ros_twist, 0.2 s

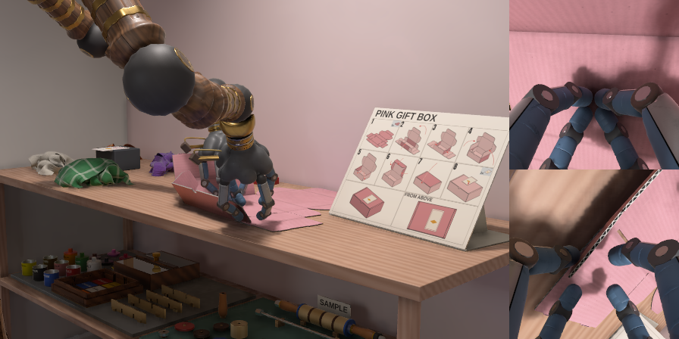R 550 -184 45, 36 32 -88, 93 1 38, 51, tips 0 -35 179, 35 0 179, 0 35 178, -35 0 179. L 618 27 23, 0 -25 -97, -72 67 -18, 11, tips 0 15 177, 16 0 179, 0 -16 179, -15 0 178. Base. Camera -323 -1514 373, 55 82 -15, 83 -55 0

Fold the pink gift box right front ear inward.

right_twist: {linear: {x: 0.112, y: 0.031, z: 0.055}, angular: {x: 0.00, y: 0.00, z: 0.00}}
right_gripper: {position: 0.051}
right_thumb: {thumb_x: 0.000, thumb_y: 0.000, thumb_z: 0.000}
right_index: {index_x: 0.000, index_y: 0.000, index_z: 0.000}
right_middle: {middle_x: 0.000, middle_y: 0.000, middle_z: 0.000}
right_ring: {ring_x: 0.000, ring_y: 0.000, ring_z: 0.000}
left_twist: {linear: {x: 0.000, y: 0.000, z: 0.000}, angular: {x: 0.00, y: 0.00, z: 0.00}}
left_gripper: {position: 0.028}
left_thumb: {thumb_x: 0.000, thumb_y: 0.000, thumb_z: 0.000}
left_index: {index_x: 0.000, index_y: 0.000, index_z: 0.000}
left_middle: {middle_x: 0.000, middle_y: 0.000, middle_z: 0.000}
left_ring: {ring_x: -0.005, ring_y: 0.006, ring_z: 0.000}
cmd_vel: {linear: {x: 0.000, y: 0.000}, angular: {z: 0.00}}
